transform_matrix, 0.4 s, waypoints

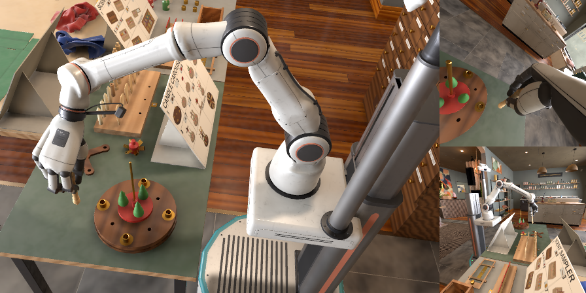R 673 159 175, 6 -8 -100, 19 98 -6, 0, tips 24 60 175, 31 83 176, 5 79 172, -14 57 93, -31 56 85. Base. Camera 286 770 1059, 1 -68 -74, -99 -10 9
matrix: -0.980 0.189 0.063 0.673 0.184 0.980 -0.076 0.159 -0.076 -0.062 -0.995 0.175; gripper: 0.000; thumb: 0.024 0.060 0.175; index: 0.031 0.083 0.176; middle: 0.005 0.079 0.172; ring: -0.014 0.057 0.093; little: -0.031 0.056 0.085
base: 0.000 0.000 0.000

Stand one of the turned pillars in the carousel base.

matrix: -1.000 -0.001 -0.011 0.585 -0.001 1.000 -0.026 0.183 0.011 -0.026 -1.000 0.187; thumb: 0.024 0.069 0.171; index: 0.030 0.078 0.174; middle: 0.006 0.075 0.171; little: -0.030 0.055 0.084
